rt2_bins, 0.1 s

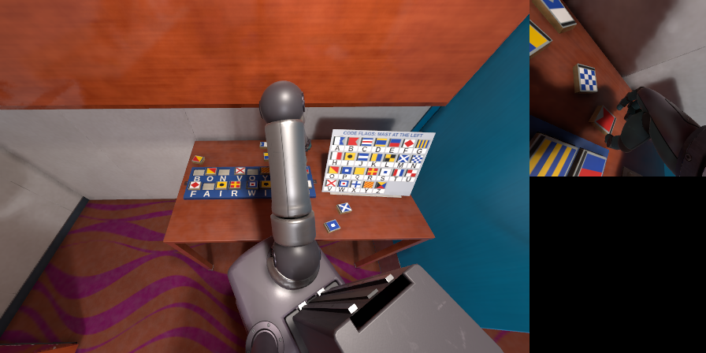R 481 -380 45, -19 -28 -94, 84 -55 0, 35, tips 15 12 124, 15 81 125, 7 43 74, -10 41 66, -21 39 59. Base. Camera 7 117 747, 52 -29 -81, -48 -88 0

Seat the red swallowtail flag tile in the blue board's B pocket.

0 128 129 124 128 128 128 184 128 136 128 128 119 128 128 128 128 128 128 128 128 128 128 128 128 128
